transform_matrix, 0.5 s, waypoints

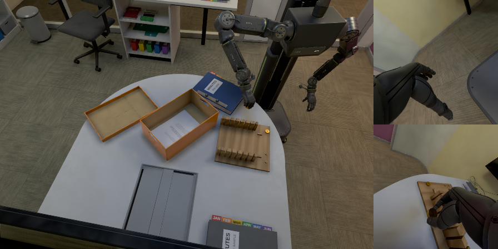R 347 -372 854, 2 0 -100, 93 36 2, 10, tips 12 23 105, 13 53 105, 6 38 53, -8 35 47, -18 34 43. L 106 245 502, 0 0 -100, -100 0 0, 81, tips 13 10 103, 18 -89 104, 3 -90 105, -11 -90 102, -24 -88 86. Base. Camera 1180 -836 1914, -57 7 -82, 10 100 1
right matrix: -0.357 0.934 0.018 0.347 0.934 0.357 -0.002 -0.372 -0.008 0.017 -1.000 0.854; gripper: 0.010; thumb: 0.012 0.023 0.105; index: 0.013 0.053 0.105; middle: 0.006 0.038 0.053; ring: -0.008 0.035 0.047; little: -0.018 0.034 0.043
left matrix: -0.004 -1.000 0.000 0.106 -1.000 0.004 -0.001 0.245 0.001 0.000 -1.000 0.502; gripper: 0.081; thumb: 0.013 0.010 0.103; index: 0.018 -0.089 0.104; middle: 0.003 -0.090 0.105; ring: -0.011 -0.090 0.102; little: -0.024 -0.088 0.086
base: 0.000 0.000 0.000

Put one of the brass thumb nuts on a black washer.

right matrix: -0.014 1.000 0.007 0.262 1.000 0.014 0.003 -0.489 0.003 0.007 -1.000 0.846; gripper: 0.000; thumb: 0.013 0.035 0.102; index: 0.015 0.042 0.102
left matrix: -0.004 -1.000 0.000 0.106 -1.000 0.004 -0.002 0.245 0.002 0.000 -1.000 0.502
